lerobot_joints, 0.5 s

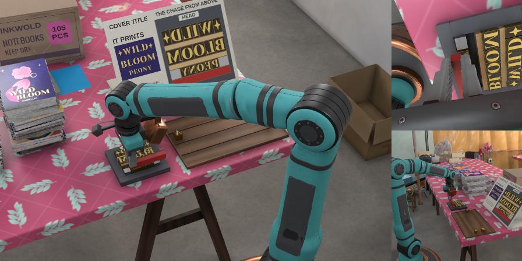R joints -37 -8 120 0 68 126, 452 292 70, 0 0 -100, 100 2 0, 13. Camera -857 647 1378, 69 -29 -66, -40 -92 -1
{"j1.pos": -36.9, "j2.pos": -8.3, "j3.pos": 119.9, "j4.pos": -0.4, "j5.pos": 68.2, "j6.pos": 126.0, "grip.pos": 12}

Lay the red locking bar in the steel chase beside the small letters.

{"j1.pos": -39.1, "j2.pos": -7.7, "j3.pos": 119.7, "j4.pos": -0.1, "j5.pos": 67.9, "j6.pos": 128.1, "grip.pos": 8}
